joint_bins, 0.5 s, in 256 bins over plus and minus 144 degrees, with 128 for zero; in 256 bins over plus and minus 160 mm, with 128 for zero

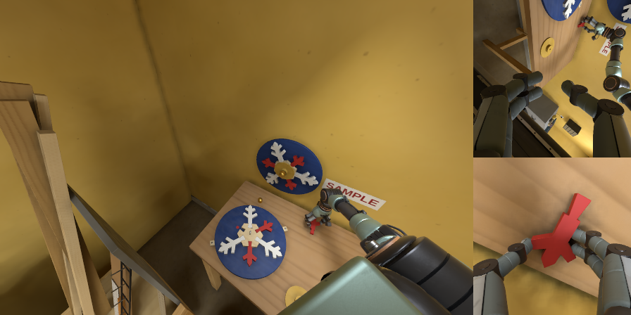R joints 1 46 54 52 -67 -93, 343 -621 867, 0 0 -100, 42 91 0, 49, tips 0 -33 145, 12 32 147, -12 33 147. L joints -49 -1 141 -123 94 -69, 155 35 1089, -4 -85 -53, 34 -51 79, 25, tips 0 21 145, 12 -20 147, -12 -20 147. Torso joints 917. Base. Head -26 39. Camera 129 -40 1690, 70 -34 -63, -44 -90 0

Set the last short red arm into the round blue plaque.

125 126 149 122 117 127 68 128 128 128 128 128 128 128 128 128 128 128 128 128 128 128 50 128 128 128 128 128 128 128 128 128 128 128 128 128 128 128
